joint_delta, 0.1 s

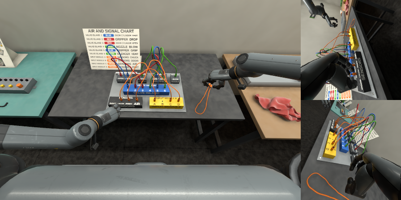R joints 74 84 -99 94 134 -31 -63, 566 -356 169, 6 -4 -100, 54 84 0, 9, tips 17 28 107, 26 64 109, 6 44 75, -13 40 67. L joints 50 87 -113 129 -52 -42 73, 408 210 137, 62 28 -73, -45 89 -5, 25, tips 17 -26 123, 25 -67 125, 6 -67 125, -14 -68 121. Torso joints 774. Base. Head 0 57. Camera 120 0 715, 54 0 -84, 0 -100 0

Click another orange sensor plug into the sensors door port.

R408444576375569416357499t500500501i500500500m500500500r500500500 Lt500500500i500500500m500499500r500501500 B500500500
